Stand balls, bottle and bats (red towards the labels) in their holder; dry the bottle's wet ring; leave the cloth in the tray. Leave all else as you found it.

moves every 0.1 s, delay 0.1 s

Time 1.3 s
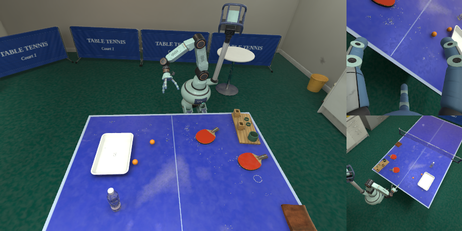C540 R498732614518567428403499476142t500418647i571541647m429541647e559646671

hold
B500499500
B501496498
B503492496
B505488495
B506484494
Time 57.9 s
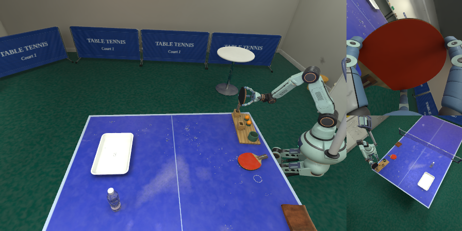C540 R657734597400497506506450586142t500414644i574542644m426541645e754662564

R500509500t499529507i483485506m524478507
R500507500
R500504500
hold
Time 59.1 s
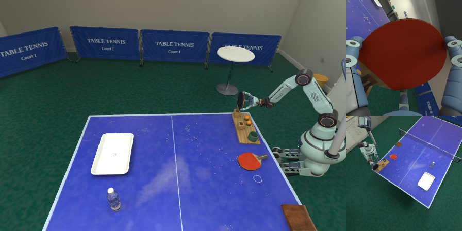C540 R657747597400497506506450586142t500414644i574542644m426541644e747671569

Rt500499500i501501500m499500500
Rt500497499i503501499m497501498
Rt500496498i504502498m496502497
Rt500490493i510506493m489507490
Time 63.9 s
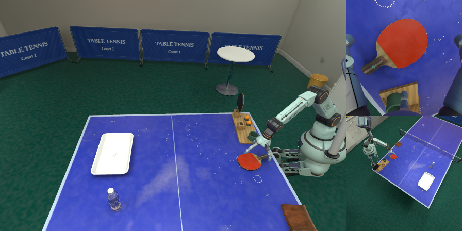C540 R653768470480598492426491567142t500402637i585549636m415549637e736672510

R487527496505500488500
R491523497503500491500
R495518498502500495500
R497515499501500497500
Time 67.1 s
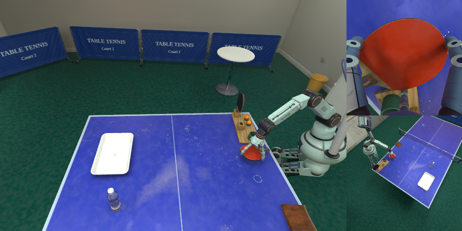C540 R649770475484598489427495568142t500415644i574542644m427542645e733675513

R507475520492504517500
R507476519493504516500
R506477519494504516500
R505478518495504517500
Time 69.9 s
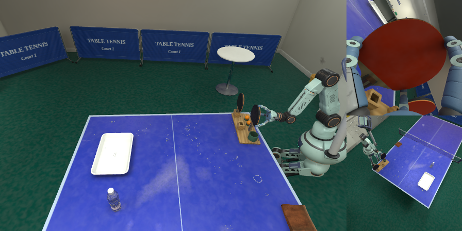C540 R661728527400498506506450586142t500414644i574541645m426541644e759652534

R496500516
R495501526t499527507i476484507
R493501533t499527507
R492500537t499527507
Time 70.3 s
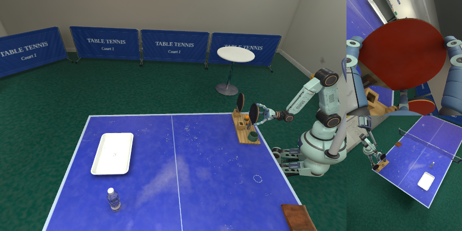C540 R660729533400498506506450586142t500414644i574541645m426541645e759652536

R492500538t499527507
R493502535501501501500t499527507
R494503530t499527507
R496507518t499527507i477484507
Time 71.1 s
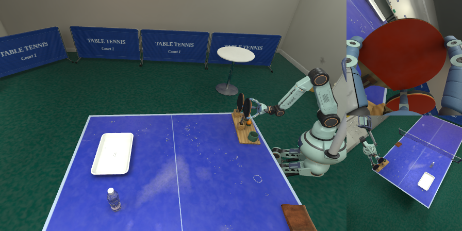C540 R655734554400497506507449586142t500414644i574541645m426541645e753657545

R500509500t498528507
R500508500t498528507i477484507
R500507500t498528507m530479508
Rt498528507i478484507
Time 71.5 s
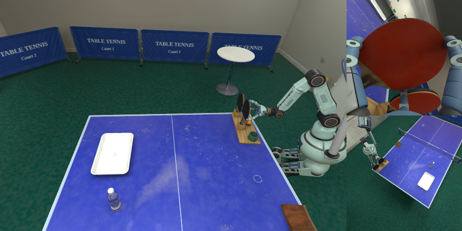C540 R655737554400497507507449586142t500414644i574541645m426541645e749659546

Rt498528507
Rt498528507i478485507
Rt498528507
R500501500t498528507
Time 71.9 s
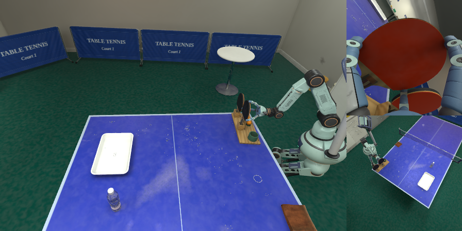C540 R655739554400497507507449586142t500414644i574541644m426541645e749660546

R500506500t498529507i478485507
R500512500t498529507
R500517500t498529507
R500518500t498529507i479485507
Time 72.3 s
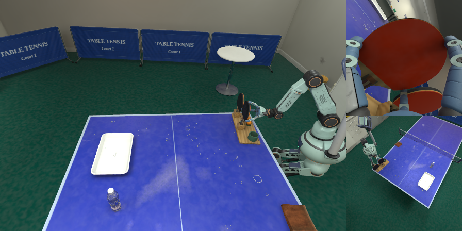C540 R655741554400497507507449586142t500414644i574541644m426541645e746662547

R500516500t498529507m529478508
R500513500t499521506i484489506m522483507
R500508500t499507503i495496503m507494504
Rt500499500i501500500m499500500
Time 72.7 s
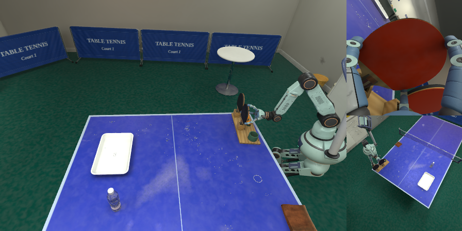C540 R655748554400497507507449586142t500414644i575541644m426541645e741667548

R501500500t500497499i502501498m497501498
Rt500496498i504502497m496502497
Rt500490492i510507491m491507491
Ri507505495m490508491
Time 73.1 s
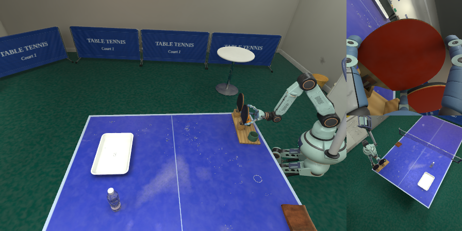C540 R655749554400497507507449586142t500410642i577542643m423543643e740668548

Rt500496497i503503498m495504496
Rt500501501i500501500m500500501
hold
hold
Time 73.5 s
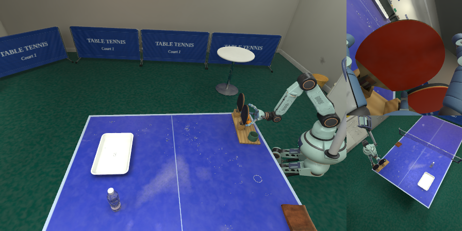C540 R655749554400497507507449586142t500403637i583547638m415549636e740668548

Rt500501501
hold
hold
hold
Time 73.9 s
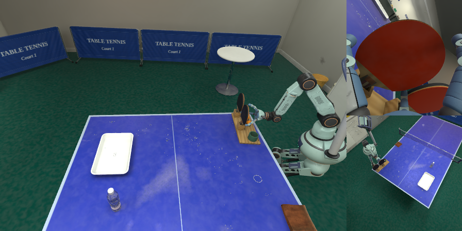C540 R655749554400497507507449586142t500405638i583547638m417547638e740668548

hold
hold
hold
hold
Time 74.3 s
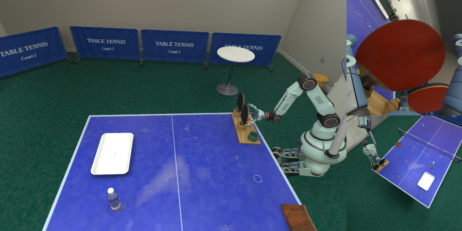C540 R655749554400497507507449586142t500405639i583547638m417547639e740668548

hold
hold
hold
R509499499
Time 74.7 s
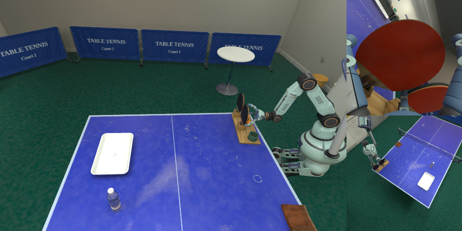C540 R655749554400497507507449586142t500405639i583547638m417547639e740668548

R518498499t500506504i495497504m506497504
R524497502500500498500t500513508i489494508m511494508
R524496507501502494500m511494507
R519495514503504489500t500511504i489494505m511494505
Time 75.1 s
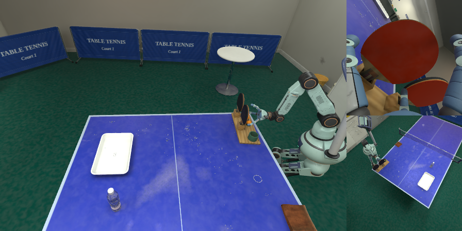C540 R662748555400498507507449586142t500410642i579545641m421545642e743665549

R514494521504506485500t500508501i489494502m511494502
R512492525503507483500i490494501m510494501
R512491527502508482500t500503500i489494500m511494500
R512490528502508482500t500503500i490494500m510494500
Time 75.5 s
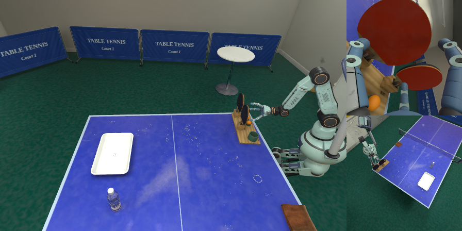C540 R669746563403517515503444583135t500423646i565537647m435537647e758654547

R511490528501508482500t500509500i490494500m510494500
R511489529500508482500t500510500i490494500m510494500
R512490529499508482500t500510500i490494500m510494500
R512491529497508483500t500509500i490494500m510494500
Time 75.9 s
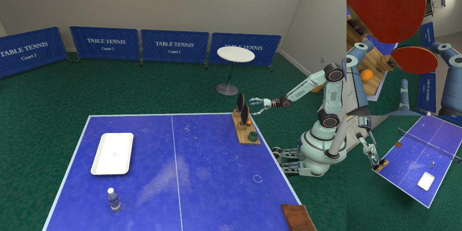C540 R674743576413541526497442581112t500431647i553531647m447530647e775646542

R512492528496507483500t500508500i490494500m510494500
R512494528495507482500t500509500i490494500m510494500
R512496528494507482500t500509500i490494500m510494500
R511498528493507483500t500510500i490494500m510494500
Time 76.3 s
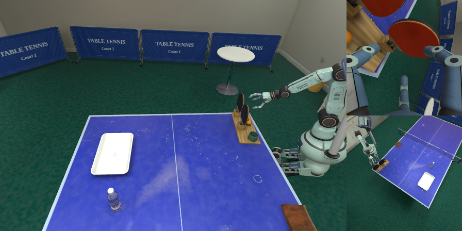C540 R679740588430563532492448585087t500441647i541524647m459523647e782643540

R512501528492506483500t500510500i491495500m509495500
R511503526491506484500t500511500i495498500m505498500
R511505524491506484500t500512500i496498500m503498500
R509506521491504486500t500512500i498499500
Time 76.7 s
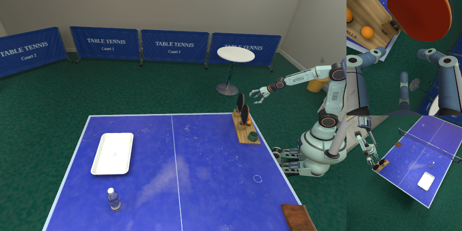C540 R685740600451582529488460591063t500454647i531518647m469518647e779644543

R507507517492503488500t500502500i494497499m506497499
R505506512494503491500t500508498i487492496m514492496
R503504508496502494500t500504499i497498499m504498499
R502502504t500512498i491495497m509495497
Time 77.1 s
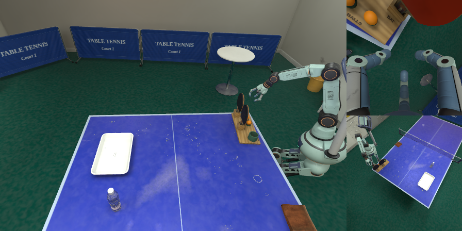C540 R688743607467592522487473595052t500462647i528516646m472516646e772648548

Rt500500501i508504502m492505502
Ri507504502
hold
Rm496502501 B501499500
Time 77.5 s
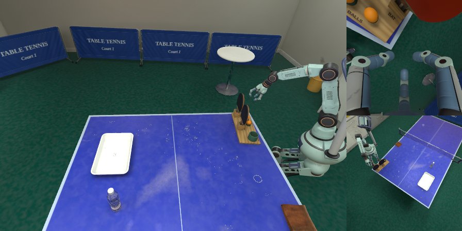C540 R689743608470593520487475596044t500468646i525515646m475515646e771648549

B503498500
B506495499
R499501500 B510491498
B514486497
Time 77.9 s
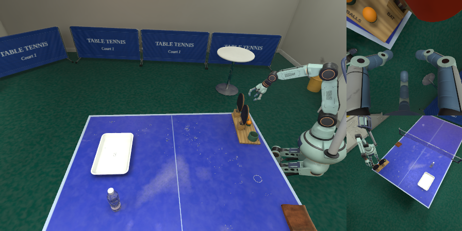C540 R688743610470593520487475596051t500467646i529517647m471517647e770648551

B518482496
B522479495
B526477495
B529474495
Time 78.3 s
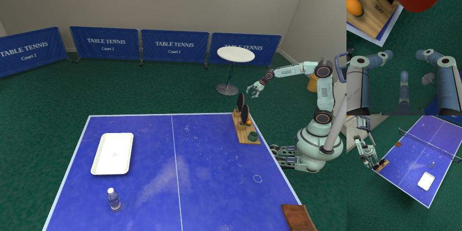C540 R686743621470593521488475596051t500467646i529517647m471517647e767648561

B531471494
B534468493
B537465492
B539463492
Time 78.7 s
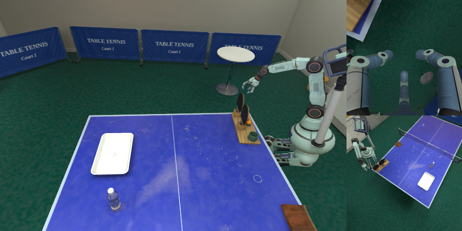C540 R681743640471593521490475596051t500467646i529517647m471517647e761648579

B539463492
B540462492
B541462492
B542461492
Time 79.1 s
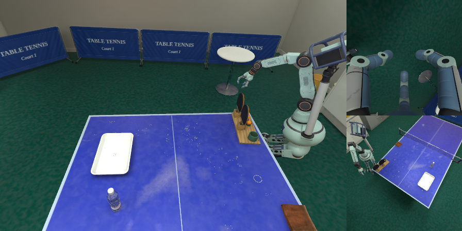C540 R676743665471593522492475597051t500467646i529517647m471517647e755649602

B541462492
B540462492
B539463492
B537465492
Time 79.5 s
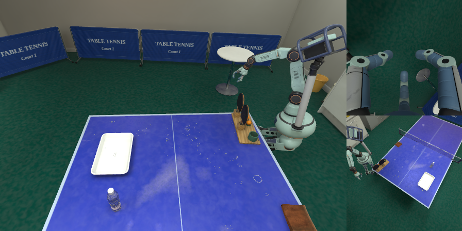C540 R671743691472593522495475597051t500467646i529517647m471517647e748648626

B536467493
B533469494
B530472494
B527474494
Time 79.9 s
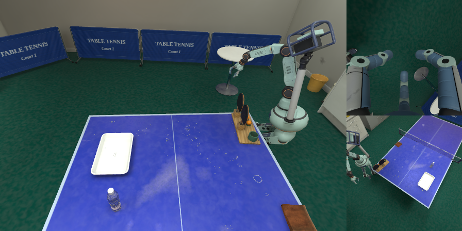C540 R667744715472593523497475597051t500467646i529517647m471517647e743649648

B524477495
B521481496
B517485497
B513488497
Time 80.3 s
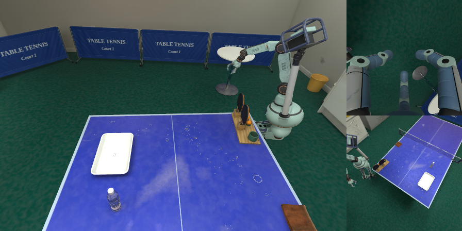C540 R665744731473593523498475597051t500467646i529517647m471517647e740649663

B509492498
B505496499
B503498502
B505497508
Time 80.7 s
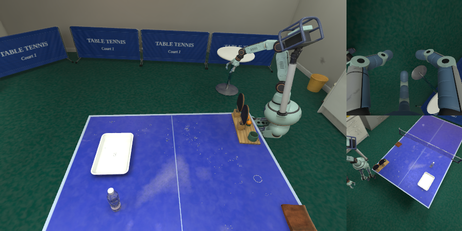C540 R664744737473593524499475597051t500467646i529517647m471517647e739649668

B511494516
B519490525
B526487534
B531484542
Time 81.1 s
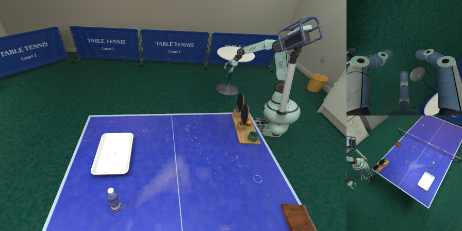C540 R658743736472593523495475597051t500467646i529517647m471517647e736648672

B536482549
B541480556
B546478563
B551477568
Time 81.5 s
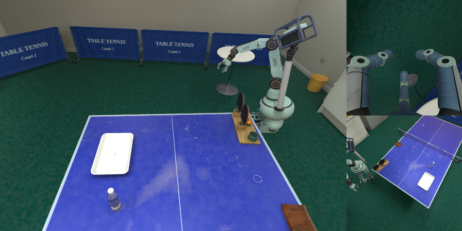C540 R638743735469593518481475595051t500467646i529517647m471517647e724648682

B554476572
B557474577
B559473580
B560473580
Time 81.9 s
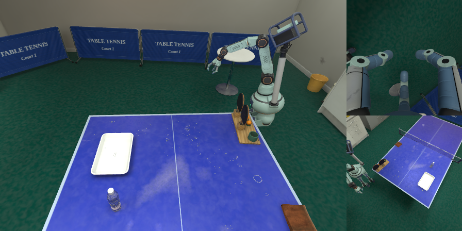C540 R608743727466593511461475588051t500467646i529517647m471517647e703648695

B561473581
B561473582
B560474581
B559474579
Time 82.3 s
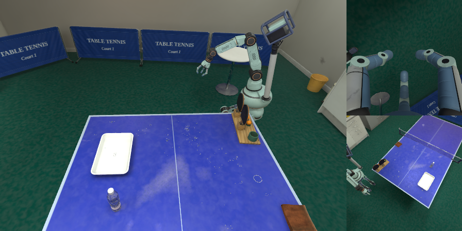C540 R577743712464593502440475576051t500467646i529517647m471517647e678649703

B557474577
B553475573
B550477568
B546479563
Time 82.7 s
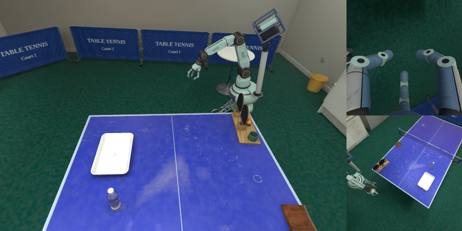C540 R552744690465593494424475560051t500467646i529517647m471517647e652649704

B541481556
B537482550
B531484542
B525487534
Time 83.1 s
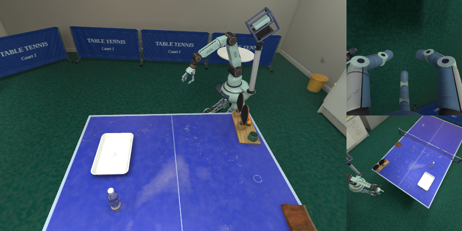C540 R538743670466593488415475546051t500467646i529517647m471517647e633649702

B519491526
B513494518
B506496509
B504497502
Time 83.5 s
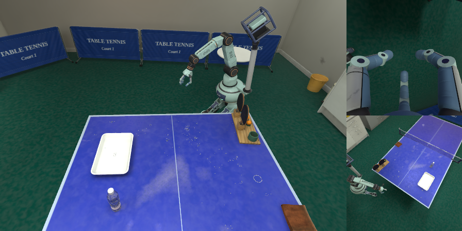C540 R532744660467593485411475539051t500467646i529517647m471517647e624649699

B511494499
B523487499
B534480500
B544475500
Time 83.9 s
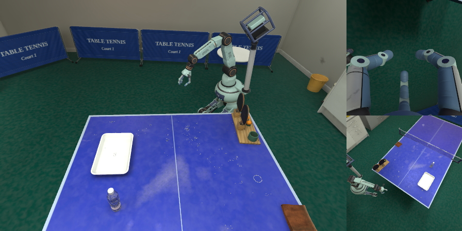C540 R529743659467593485411475538051t500467646i529517647m471517647e619648699

B550472500
B553470500
B554469500
B553470499
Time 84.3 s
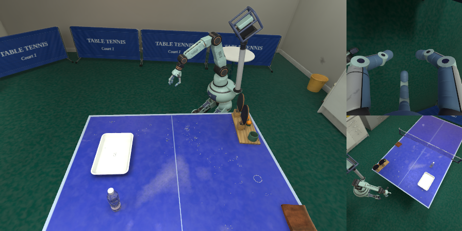C540 R502743658467593485411475538051t500467646i529517647m471517647e595648698

B549472499
B543476500
B533481500
B522487500
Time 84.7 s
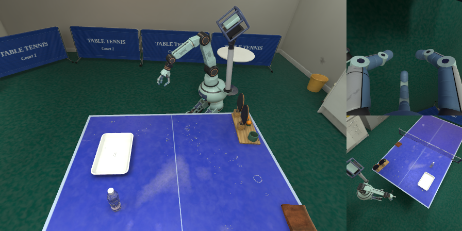C540 R479744657467593485411475539051t500467646i529517647m471517647e570649697

B511494500
B504498500
B504498500
B508496500
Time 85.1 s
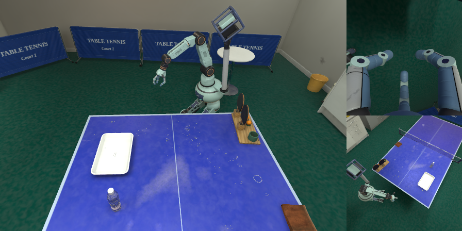C540 R470744657467593485411475539051t500467646i529517647m471517647e562649697

B513493500
B518489500
B523487500
B527485500
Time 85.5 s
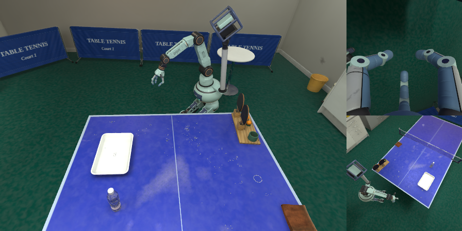C540 R464743656467593485411475539051t500467646i529517647m471517647e557648697

B530483500
B534480500
B538478500
B541476500
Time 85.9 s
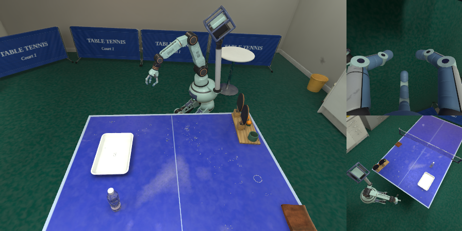C540 R449743656467593485411475539051t500467646i529517647m471517647e542648696

B544475500
B548473500
B551471501
B553470501
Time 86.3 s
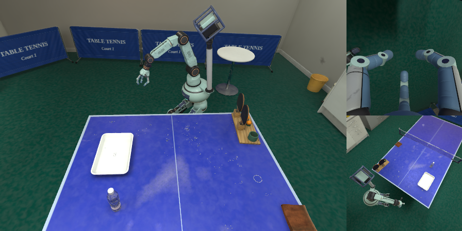C540 R431743655467593485411475539051t500467646i529517647m471517647e520648695

B556468500
B557467500
B559467500
B561465500
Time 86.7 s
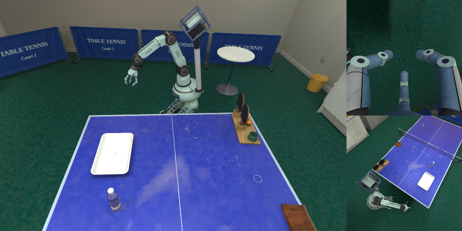C540 R399744654467593485411475538051t500467646i529517647m471517647e492648695

B563464500
B563464500
B564464501
B565463501
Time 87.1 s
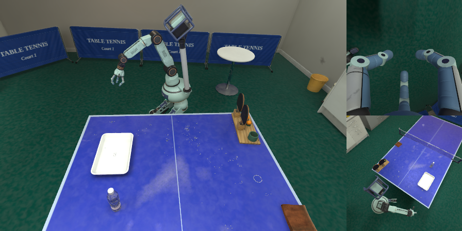C540 R368744653467593485411475538051t500467646i529517647m471517647e461649693

B566463500
B564463500
B564463500
B563464500
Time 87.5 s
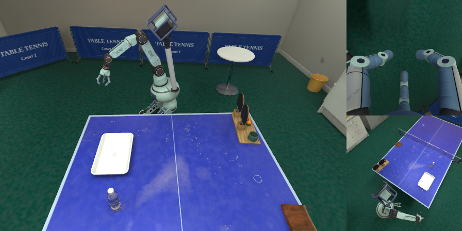C540 R336743651467593485411475538051t500467646i529517647m471517647e428648692

B562465500
B561466501
B560466501
B558467500
